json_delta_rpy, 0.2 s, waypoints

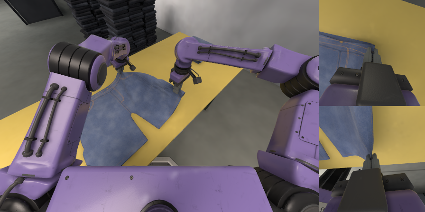R 485 -93 916, -4 3 -100, 72 -69 -4, 6. L 693 259 869, 26 34 -91, 74 -67 -4, 8. Base. Head 0 58. Camera 120 -1 1342, 53 0 -85, 0 -100 0

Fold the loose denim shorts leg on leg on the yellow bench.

{"right": {"position": {"x": -22.9, "y": 23.0, "z": 37.8}, "rotation": {"roll": 0.0, "pitch": -0.5, "yaw": 0.0}, "grip": 0.08}, "left": {"position": {"x": -12.9, "y": 14.0, "z": 21.8}, "rotation": {"roll": 0.0, "pitch": -0.3, "yaw": -0.3}}, "base": {"forward": 0.1, "left": 0.0, "turn_left": 0.0}}
